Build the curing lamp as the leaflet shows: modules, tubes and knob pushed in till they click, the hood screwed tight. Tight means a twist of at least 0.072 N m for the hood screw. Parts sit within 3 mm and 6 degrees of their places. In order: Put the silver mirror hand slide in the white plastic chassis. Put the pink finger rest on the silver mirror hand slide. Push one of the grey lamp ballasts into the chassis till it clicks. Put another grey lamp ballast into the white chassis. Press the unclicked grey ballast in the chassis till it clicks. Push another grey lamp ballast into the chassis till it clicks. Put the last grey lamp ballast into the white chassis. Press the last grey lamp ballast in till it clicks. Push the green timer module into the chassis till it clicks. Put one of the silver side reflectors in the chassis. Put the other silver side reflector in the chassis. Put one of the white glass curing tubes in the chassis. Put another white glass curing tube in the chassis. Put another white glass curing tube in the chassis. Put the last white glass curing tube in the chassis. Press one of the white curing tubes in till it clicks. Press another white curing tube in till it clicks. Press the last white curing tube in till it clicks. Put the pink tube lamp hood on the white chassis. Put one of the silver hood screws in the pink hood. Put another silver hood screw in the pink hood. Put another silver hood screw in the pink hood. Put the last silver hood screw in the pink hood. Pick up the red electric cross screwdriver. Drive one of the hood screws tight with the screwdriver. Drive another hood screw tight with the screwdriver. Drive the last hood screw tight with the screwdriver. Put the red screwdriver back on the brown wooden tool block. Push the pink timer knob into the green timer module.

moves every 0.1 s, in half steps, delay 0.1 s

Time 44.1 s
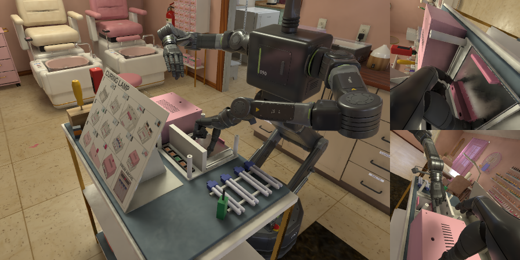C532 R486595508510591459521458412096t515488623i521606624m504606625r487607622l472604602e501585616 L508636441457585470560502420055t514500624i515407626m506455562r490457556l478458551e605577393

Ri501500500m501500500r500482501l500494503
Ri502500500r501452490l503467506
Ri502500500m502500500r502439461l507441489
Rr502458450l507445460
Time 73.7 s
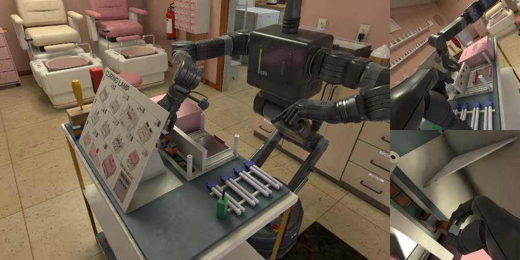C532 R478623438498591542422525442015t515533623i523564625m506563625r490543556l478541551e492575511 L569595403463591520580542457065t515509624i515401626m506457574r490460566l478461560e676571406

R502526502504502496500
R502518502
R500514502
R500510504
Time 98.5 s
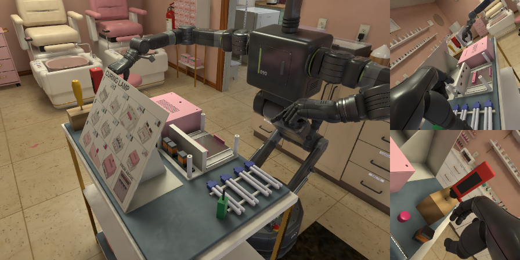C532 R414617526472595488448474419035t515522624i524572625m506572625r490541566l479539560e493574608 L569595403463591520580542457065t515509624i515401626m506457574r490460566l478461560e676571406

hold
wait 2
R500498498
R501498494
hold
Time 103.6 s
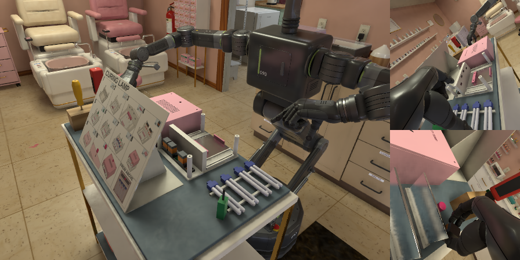C532 R425632525480598492475487404027t515526624i524568625m506568625r490541557l478540552e492576607 L569595403463591520580542457065t515509624i515401626m506457574r490460566l478461560e676571406

Rr500499504
Rr500500503l500500502
Rr500500502l500500502
Rr500500502
Rr500500502
Rr500500502l501500502
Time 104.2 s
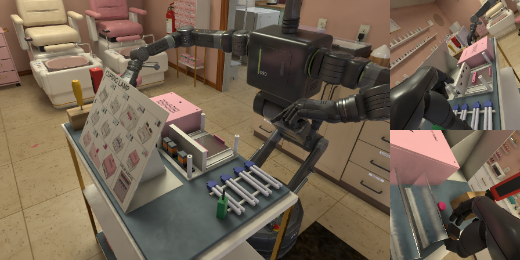C532 R425632525480598492475487404032t515524624i524571625m506570625r490540565l479539558e492576607 L569595403463591520580542457065t515509624i515401626m506457574r490460566l478461560e676571406

Rr500500502
R500500500502500498500
R498500498517500489500
R496498496532502479500
R495496492538502473500
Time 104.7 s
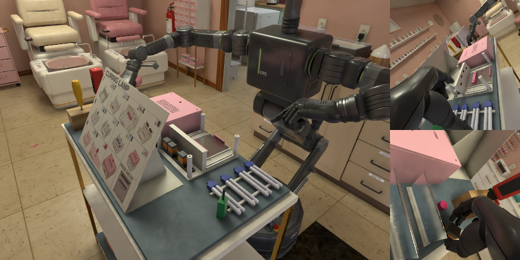C532 R425633525485599499475495403032t515524624i524571625m506570625r490540566l479539559e490576605 L569594403463591520580542457065t515509624i515401626m506457574r490460566l478461560e676571406

R495496492540502473500
R495498494538502475500
R496498496536502477500
R498496498523500486500
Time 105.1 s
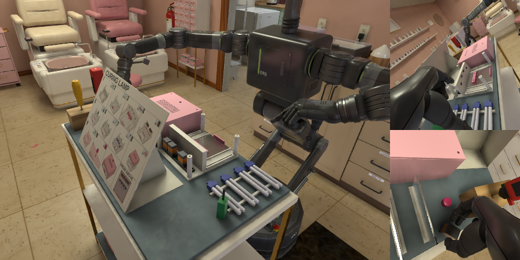C532 R424632525504596526475526407032t515524624i524571625m506570625r490540566l479539559e482575590 L569595403463591520580542457065t515509624i515401626m506457574r490460566l478461560e676571406

Re492490477
hold
R502498502500500500500
hold
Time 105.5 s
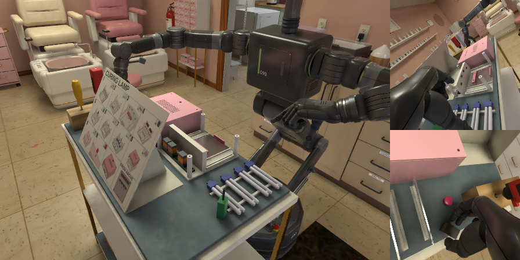C532 R424632525508594533476534409032t515524624i524571625m506570625r490540566l479539559e480573584 L569595403463591520580542457065t515509624i515401626m506457574r490460566l478461560e676571406

hold
hold
Rt500503500i500497500m500498500
Rt500508500i500492500m500492500
Rt500512500i500488500m500489500
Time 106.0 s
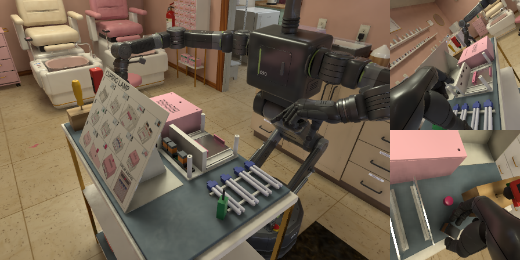C532 R424632525508594533477534409029t515525624i524569625m506569625r490540566l479539559e480573583 L569595403463591520580542457065t515509624i515401626m506457574r490460566l478461560e676571406

Rt500502500i500498500m500500499
Rt501510497i499496498m500497498r500500498l500500499
Rt502521492i498492496m500493496r500500497l500500497
Rt503526490i498488496m499489496r500500497
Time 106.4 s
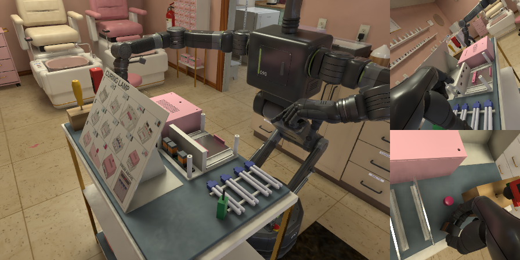C532 R424632525508594533477534409018t515531624i524564625m506564624r490540565l479539559e480573584 L569595403463591520580542457065t515509624i515401626m506457574r490460566l478461560e676571406

Rt503523491i498487496m499489496r500500497l501500497
Ri498486496m499488496r500500497
Rm500488495r500500497l501501498
Rr500500497l500500498
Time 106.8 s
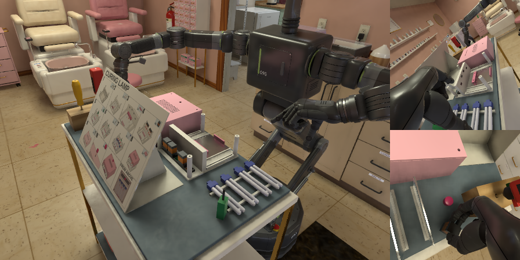C532 R424632525508594533477534409015t515533623i523564625m506564625r490540561l479539555e480573584 L569595403463591520580542457065t515509624i515401626m506457574r490460566l478461560e676571406

hold
R500494502r500501497l500500498
R500470502
R502440498
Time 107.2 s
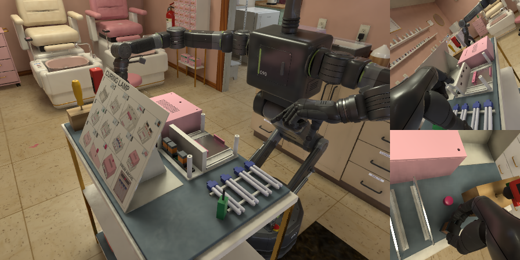C532 R424631525509594533477534409015t515533623i523564625m507564624r490540558l479540553e480573584 L569595403463591520580542457065t515509624i515401626m506457574r490460566l478461560e676571406

R513422483498504500500t502522492m499488495r499501499l500501499
R525420464498506500500
R539430441498510502500
R548442426498512502500r500502499l500501499e498472482
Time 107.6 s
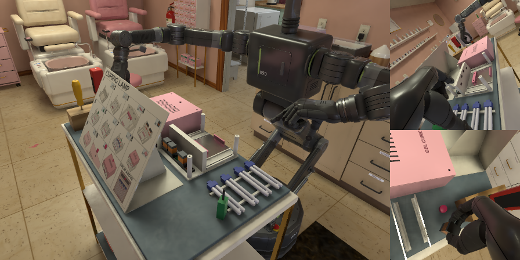C532 R429615518509595531472533410015t515533624i523563625m506563624r490541557l478541551e480568583 L569595403463591520580542457065t515509624i515401626m506457574r490460566l478461560e676571406

R553450420498514502500e496472476
R553450418498514502500e495474467
R555452418498514502500e495476463
R555454418498516502500
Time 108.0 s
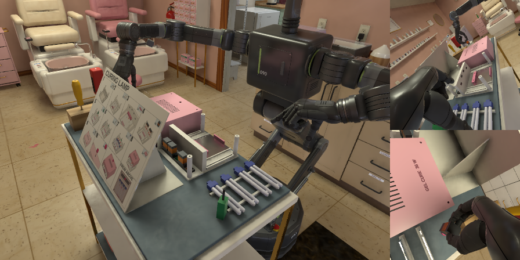C532 R438607503511595529464531412015t515533624i523563625m506563624r490543556l478542551e479563578 L569595403463591520580542457065t515509624i515401626m506457574r490460566l478461560e676571406

R557462415496516500500
R558472413496516502500
R558482413496516502500
R558490413498516502500e499480436
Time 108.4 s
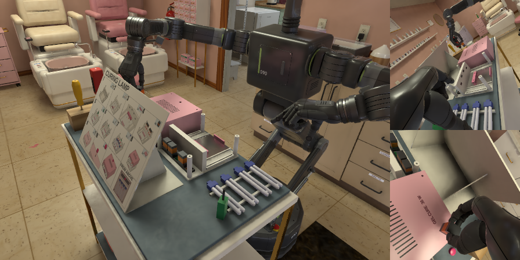C532 R450600485513596526454529416015t515533624i523563625m506563624r490543556l478542551e478559568 L569595403463591520580542457065t515509624i515401626m506457574r490460566l478461560e676571406

R560494411498516502500e502482430
R560496411496516502500e504484426
R560496413496516502500e508486424
R558496413496516502500e513488423
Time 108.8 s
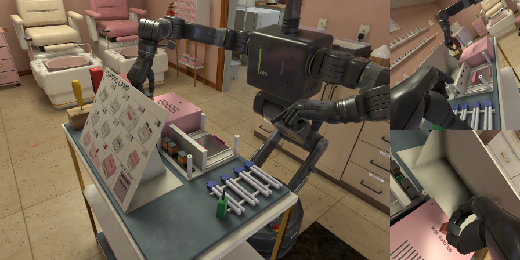C532 R463600464515596522443527422015t515533624i523563625m506563624r490543556l478542551e479555550 L569595403463591520580542457065t515509624i515401626m506457574r490460566l478461560e676571406

R557498415496516504500e517488419
R560506413496516502500e521494415
R560510413496516502500e527494416
R557518415496516502500
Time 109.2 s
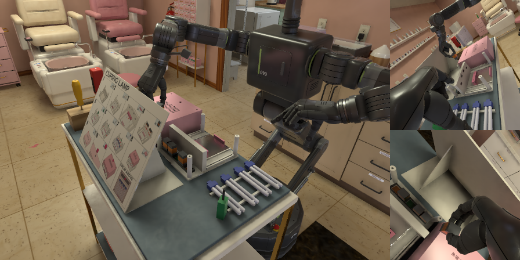C532 R476601445516597518434524429015t515533624i523563625m506563624r490543556l478542551e483554533 L569595403463591520580542457065t515509624i515401626m506457574r490460566l478461560e676571406

R555526418496514504500
R555536418498514504500
R555534416496516502500
R555534418496516502500t501521492e553514416
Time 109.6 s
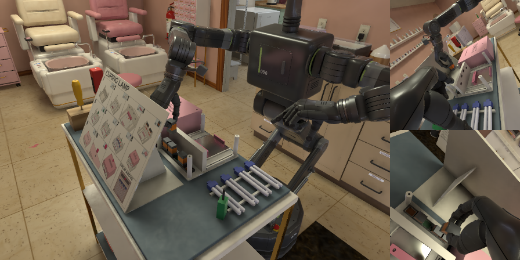C532 R487608427516598515426522436015t515533624i523563625m506563624r490543556l478542551e491557515 L569595403463591520580542457065t515509624i515401626m506457574r490460566l478461560e676570406

R553530424496514504500e557516421
R548530434498512504500e556534426
R532530457498508502500
R516534477498504500500
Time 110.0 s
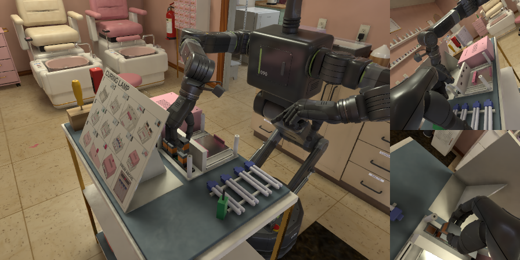C532 R496614413516598512421520442015t514533624i523563625m506563624r490543556l478542551e500560503 L569595403463591520580542457065t515509624i515401626m506457574r490460566l478461560e676571406

R504520494
hold
hold
hold
